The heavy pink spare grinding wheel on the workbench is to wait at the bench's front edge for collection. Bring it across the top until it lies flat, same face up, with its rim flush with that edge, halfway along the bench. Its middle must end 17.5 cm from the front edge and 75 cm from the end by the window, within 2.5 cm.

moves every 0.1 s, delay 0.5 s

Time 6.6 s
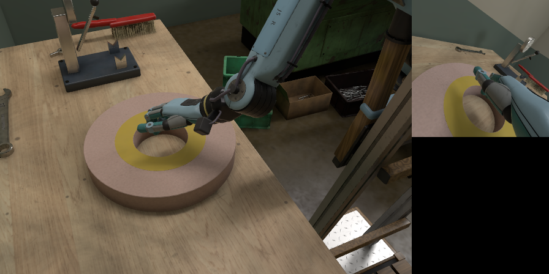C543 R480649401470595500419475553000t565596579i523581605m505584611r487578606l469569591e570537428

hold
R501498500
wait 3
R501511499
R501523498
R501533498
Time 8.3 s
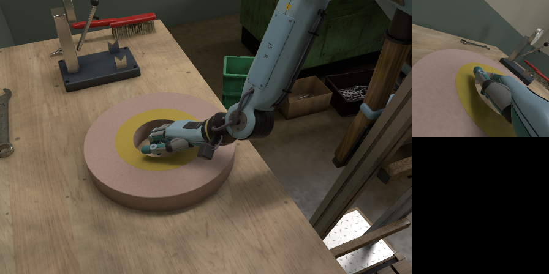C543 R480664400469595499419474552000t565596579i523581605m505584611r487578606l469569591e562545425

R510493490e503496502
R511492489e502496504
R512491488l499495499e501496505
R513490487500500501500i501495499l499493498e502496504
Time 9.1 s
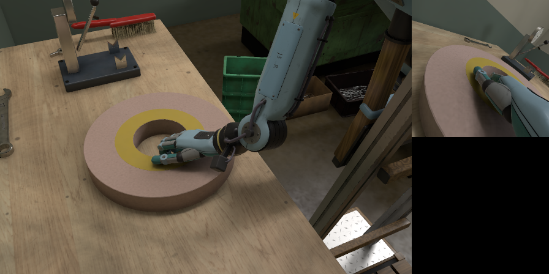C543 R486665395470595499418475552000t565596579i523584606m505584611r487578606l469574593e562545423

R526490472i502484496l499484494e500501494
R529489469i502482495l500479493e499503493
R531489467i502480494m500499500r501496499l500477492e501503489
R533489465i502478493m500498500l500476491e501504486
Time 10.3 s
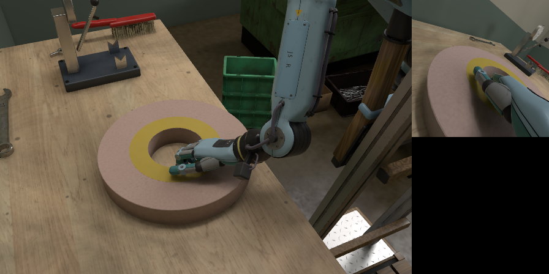C543 R497664385472596495417479552000t565596579i521586607m505583611r487577605l468574594e559546431

Ri503485491l500488489
Rl499489489
Rl500490490
Rl497491490
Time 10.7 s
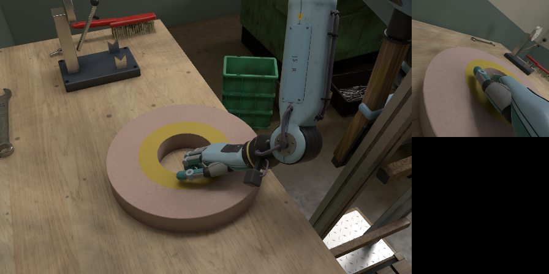C543 R501663382472596496417478552000t565596579i522581606m505584611r487578606l467567593e557548431

Ri501487493l498492491
Ri501488493l497492491
Ri501489494l497493491
Rl496494492
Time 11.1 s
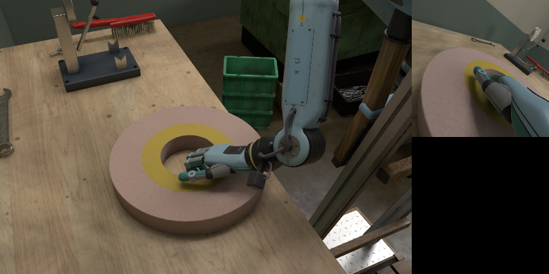C543 R501663381471596496418477552000t565596579i523578604m505584611r486578605l467564592e557548431

Ri501490495l497494492e501501494
Rl497495492e495506500
Ri501491495l497495493e491509505
R507490492i501491495e489511509
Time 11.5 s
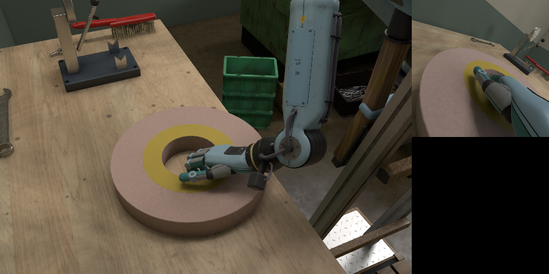C543 R502663380471596496418477552000t565596579i524577604m505584611r486578605l467563591e557549430

R501490500l497495494e490509513
R495488507i501492496
R491484512i501493496
R491478514i501496498l497498496
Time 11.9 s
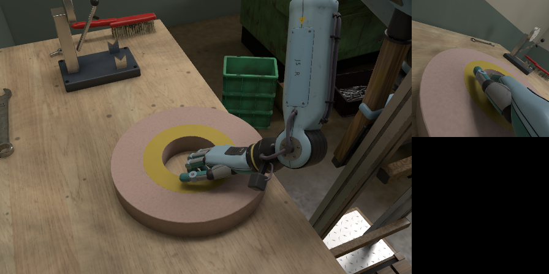C543 R502663380470595496418477553000t565596579i524578604m505584611r486578605l467564591e555551433

R492471512i500503502l498500500
R495461508i499508504l502506504
R498450504i498509504l504507505
R500443501l504506504
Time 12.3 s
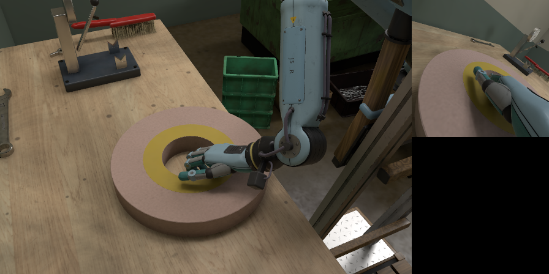C543 R501662381470595497418476552000t565596579i524575603m505584611r486578605l467562587e552553437

R500443500l502504503e531470513
R501449500e527476511
R501460500e518484511
R501472500e510491510
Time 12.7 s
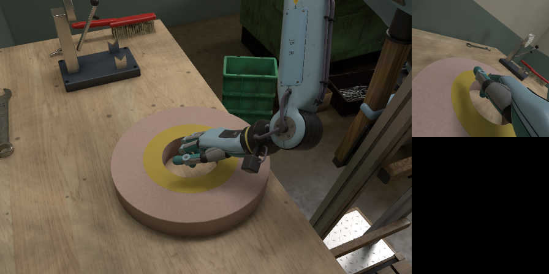C543 R498653385469595499419474552000t565596579i525574603m505584611r486578605l464561586e556547441

hold
hold
R501498499
hold
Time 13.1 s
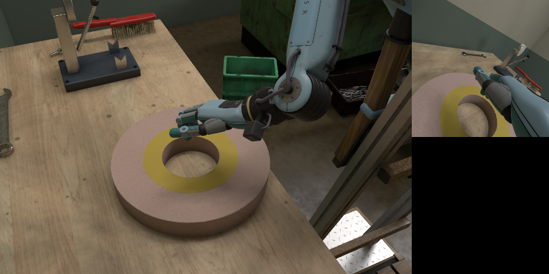C543 R498635386469595499419474552000t565596579i523580605m505584611r486578605l468568591e566537445

hold
hold
hold
hold
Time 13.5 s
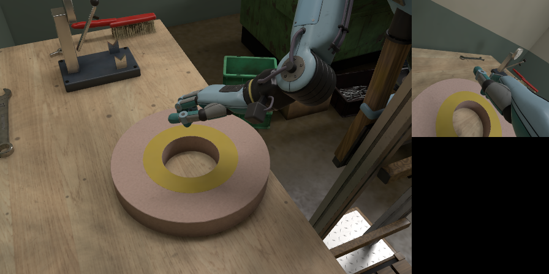C543 R498628386469595499419474552000t565596579i523580605m505584611r486578605l468568591e569535448

hold
hold
hold
hold
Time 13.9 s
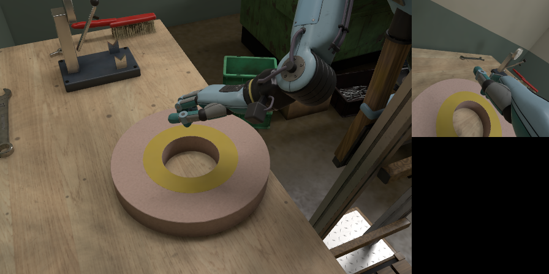C543 R498628385469595499419474552000t565596579i523580605m505584611r486578605l468568591e569535447

hold
hold
hold
hold
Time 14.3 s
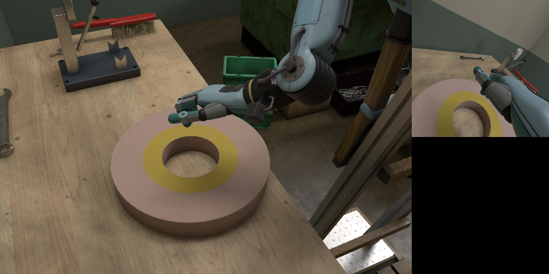C543 R498628385469595499419474552000t565596579i523580605m505584611r486578605l468568591e569535447

hold
hold
hold
hold
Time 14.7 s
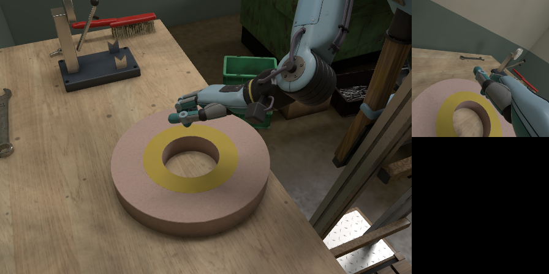C543 R498628385469595499419474552000t565596579i523580605m505584611r486578605l468568591e569535447

hold
hold
hold
hold
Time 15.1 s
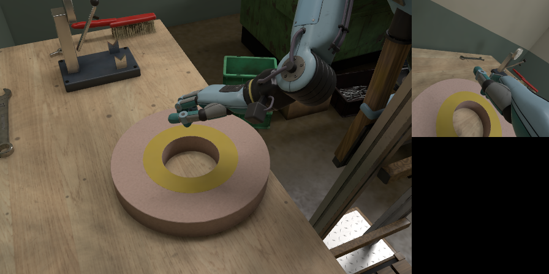C543 R498628385469595499419474552000t565596579i523580605m505584611r486578605l468568591e569535447

done
